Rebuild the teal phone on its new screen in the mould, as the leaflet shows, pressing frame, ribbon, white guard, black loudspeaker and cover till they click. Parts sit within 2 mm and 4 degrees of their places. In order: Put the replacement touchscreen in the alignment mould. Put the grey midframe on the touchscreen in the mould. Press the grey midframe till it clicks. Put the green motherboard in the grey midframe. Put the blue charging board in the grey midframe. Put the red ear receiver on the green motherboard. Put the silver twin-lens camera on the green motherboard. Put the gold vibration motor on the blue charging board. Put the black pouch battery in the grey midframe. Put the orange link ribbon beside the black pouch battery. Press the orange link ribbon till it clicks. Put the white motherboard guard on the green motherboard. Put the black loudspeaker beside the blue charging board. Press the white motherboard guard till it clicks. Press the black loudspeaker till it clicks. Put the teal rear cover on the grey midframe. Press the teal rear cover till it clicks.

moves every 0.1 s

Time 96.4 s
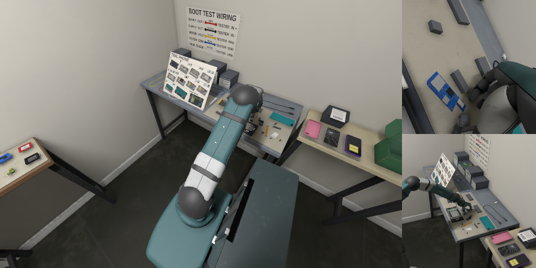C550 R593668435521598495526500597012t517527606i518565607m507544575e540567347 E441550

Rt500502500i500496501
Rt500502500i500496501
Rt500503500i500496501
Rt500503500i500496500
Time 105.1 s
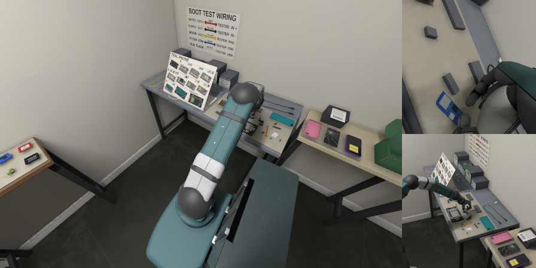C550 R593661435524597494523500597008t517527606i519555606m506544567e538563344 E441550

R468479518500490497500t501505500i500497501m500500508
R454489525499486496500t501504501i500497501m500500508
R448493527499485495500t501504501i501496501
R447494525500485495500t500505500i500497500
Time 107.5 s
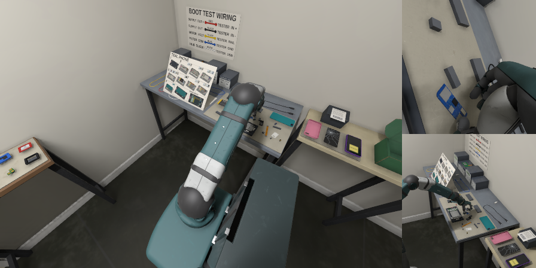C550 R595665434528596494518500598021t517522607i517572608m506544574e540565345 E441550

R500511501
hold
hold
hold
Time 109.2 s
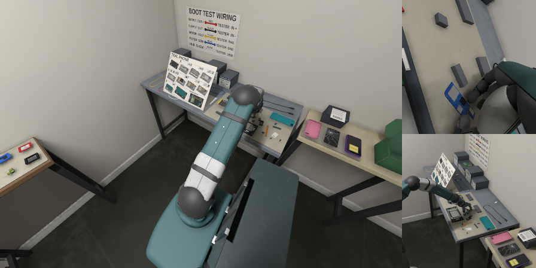C550 R595668434529596495518500598013t517525607i518562608m506544574e540566346 E441550

Ri500495500
Ri500495500
Ri501495500
Ri501496501
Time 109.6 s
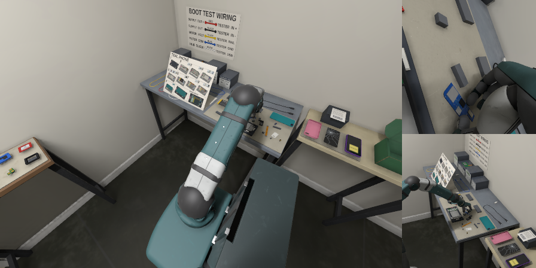C550 R595668434529596495518500598012t517524606i519557607m506544574e540566346 E441550

Rt500502500i500499500
Rt500504499i500499499m500500497
Rt500505499i500498498
Rm500500497
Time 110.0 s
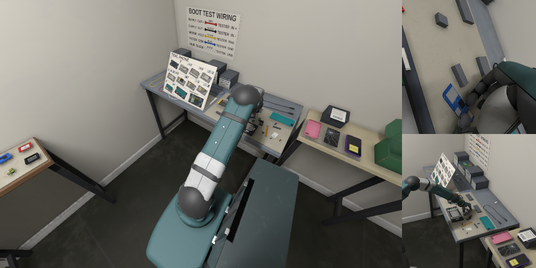C550 R595668434528596495518500598008t517527606i519556607m506544572e540566346 E441550

Ri500497499m500500497
Rt500502500m500500497
Ri500498500m500500497
Rt501502500i500498500m500500497
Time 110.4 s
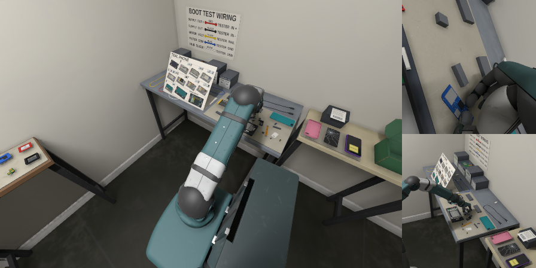C550 R595668434528596495518500598003t517530605i519553606m506544568e540566346 E441550

R500500500i500497500m500500497
R500499500t501502500m500500497
R500498500i500498500
Rt500502500i500498500m500501498
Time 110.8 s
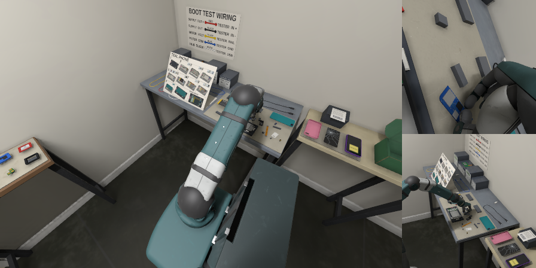C550 R595667434528596495518500598000t518532605i519550606m507544565e540566346 E441550

Rt500502500i500498500
Rt500504501i500501501m500499509
Rt500504501
Rt500504501
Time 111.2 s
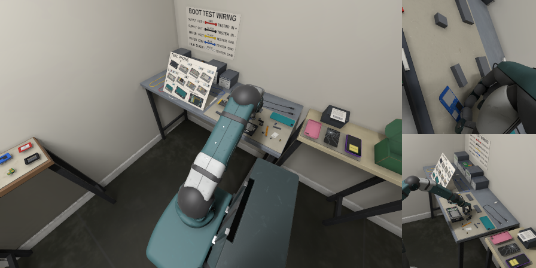C550 R595667434528596495518500598000t518536606i520551607m507543573e540566346 E441550

Rt500504500i500500501
Rt500505500
Rt500502500i500502501
R499499500t500488500i498516500
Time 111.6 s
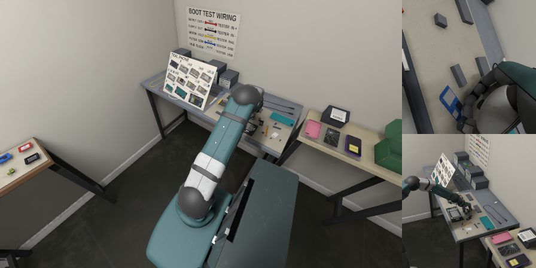C550 R595667434528596495518500598000t518539607i519553608m507543574e540566346 E441550

R498497499501500500500t499484500i498517499
R497496499502501500500t499487499i497517500
R496497498503501500500t499492500i498509500
R495499498503501500500i499504500
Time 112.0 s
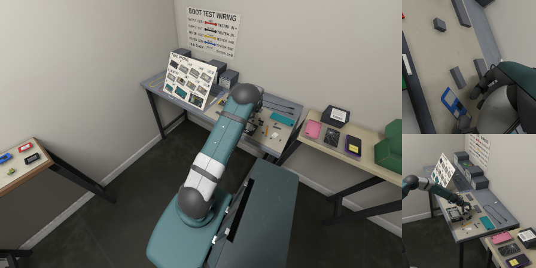C550 R593666433529596497520497598019t517523606i517572608m507543574e539564345 E441550

R494500498503501500500
R496500498502501500500t500499500
hold
hold
hold
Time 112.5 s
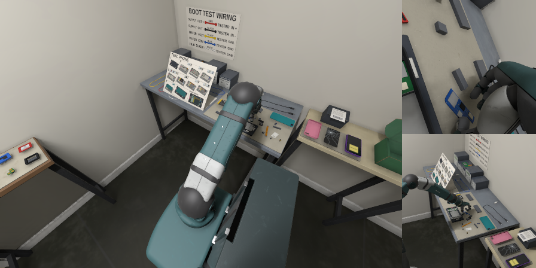C550 R592666433529596499521495598020t517522607i517572608m507543574e539563344 E441550

R500502500500499499500
R500504500500498498500
R500506501
R500505501
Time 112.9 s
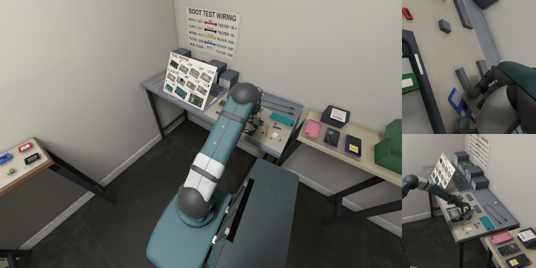C550 R592668433530595500519494598020t516522606i517572608m507543574e539564345 E441550

hold
hold
Rt501505500i501495500
hold
Ri501495500
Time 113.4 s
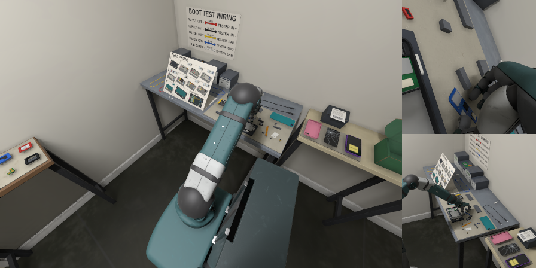C550 R592668433530595500519495598015t516525606i517568608m507543574e539564345 E441550

Ri500495500
Ri500495500
Rt500497501i500495500
Ri500495500
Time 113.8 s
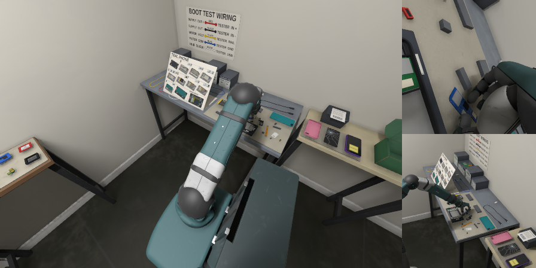C550 R592668433530595500519494598011t516526606i518562608m507543574e539564345 E441550

Ri500495500
Ri501495500
Ri501495500
Rt501499500i500499500
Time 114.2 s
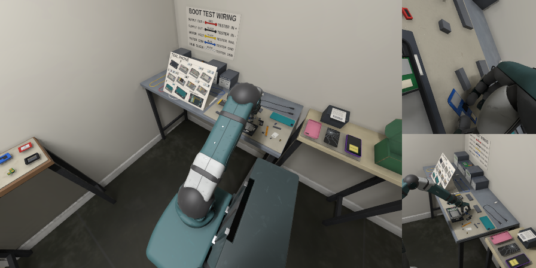C550 R592668434530595500519494598011t516524606i519557608m507543574e539564345 E441550

Rt501503500i500499499m500500499
Rt501505499i500498498m500500497
Rt501504499
R500503500i501495498m500500497
Ri501495498m500500497
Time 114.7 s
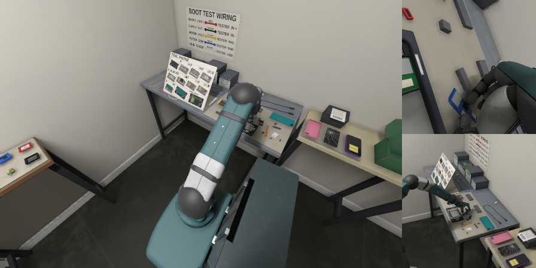C550 R592668433530595500519494598010t516526606i518559608m507543570e539564345 E441550

hold
Rm500500497
hold
R500502500m500500497
R500501500
R500499500
Rm500501499
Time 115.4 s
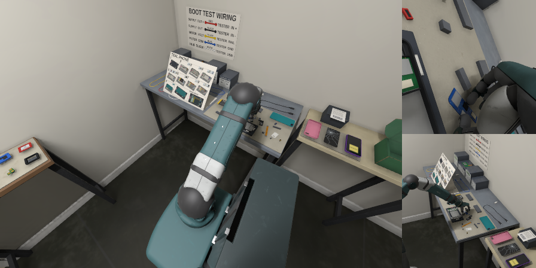C550 R592667433530595500519494598010t516526606i518559608m507543565e539564345 E441550

R500498499
R500498499
R501498500t500501500i500497499m500500501
Rt500501500i500499500m500500502
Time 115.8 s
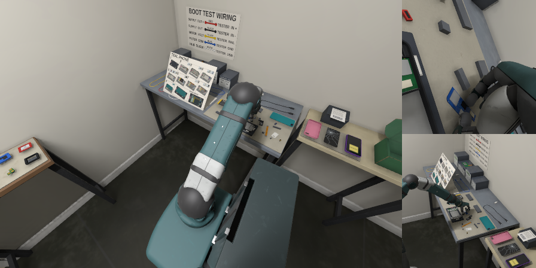C550 R592667433530595500519494598006t517528605i519555606m507544565e539563345 E441550

R500499500t500504501i500497501m499499510
hold
Rt500505501i500497501
Rt500505500m500501502
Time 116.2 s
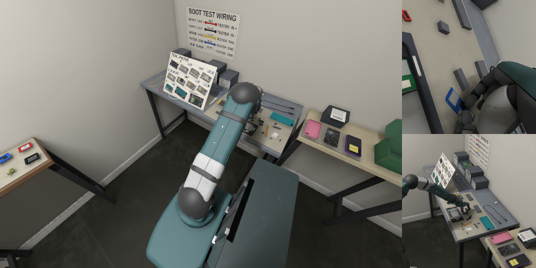C550 R592667433530595500519494598001t517532607i519552608m506543574e539563345 E441550

Rt500505500
R502499500t500494501i498514500
R504497501500502502500
R507496502499504504500
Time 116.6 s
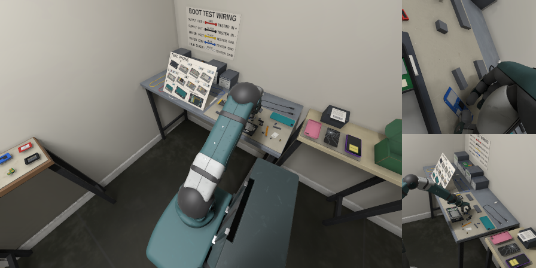C550 R593666433529596499520495598007t517530607i518562608m506544575e539563345 E441550

R510498502499505505500t501498499
R511500502499506505500
R511501501499506505500t500500499
R509500501499505504500
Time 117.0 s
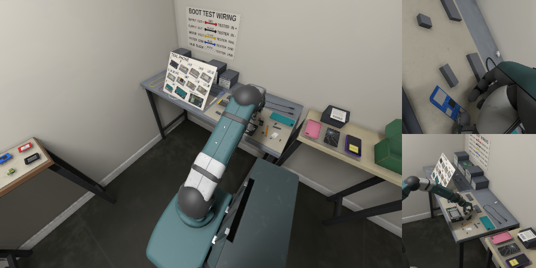C550 R597666434522597495528498596011t518528607i517566608m506544575e541566345 E441550

hold
hold
hold
R500505499
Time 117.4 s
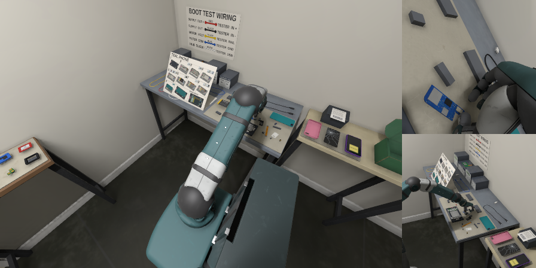C550 R598666434520598495530499595011t517528606i517566608m506544575e542567346 E441550

R500509499500499499500
R500507500
hold
R499502500
hold
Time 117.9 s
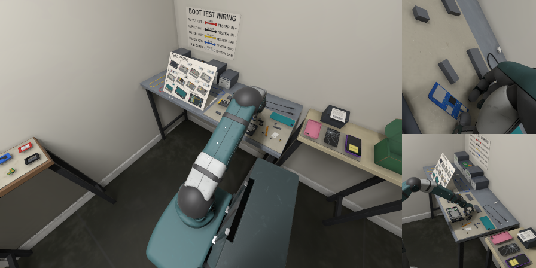C550 R598668434521598495530499595011t517528606i517566607m506544575e542568346 E441550

Rt500505500i500495500
hold
hold
Ri500496501
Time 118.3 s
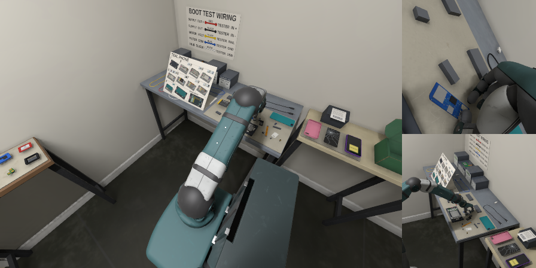C550 R598668434521598495530499595005t517533606i518561607m506544574e542568346 E441550

Ri500496501
Rt500501500i500496501
Rt500503500i500495500
Rt500503500i500495500
